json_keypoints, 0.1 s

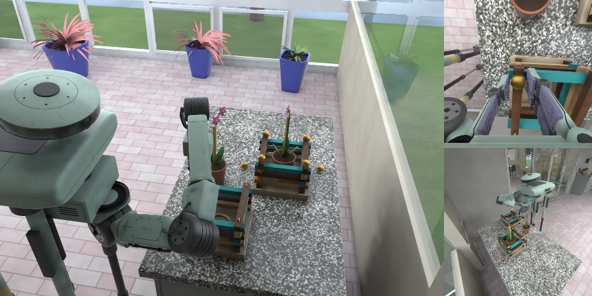R 459 177 160, 0 0 -100, 100 3 0, 31. Base. Camera 688 -748 967, -14 80 -59, 99 17 0
{"arm": {"points": [458.4, 176.5, 280.1, 433.1, 175.8, 160.1, 484.0, 177.4, 160.2]}, "base": [0.0, 0.0, 0.000]}

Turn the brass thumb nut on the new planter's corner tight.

{"arm": {"points": [459.1, 175.9, 280.3, 436.9, 163.7, 160.2, 481.5, 188.4, 160.3]}, "base": [0.0, 0.2, 0.000]}
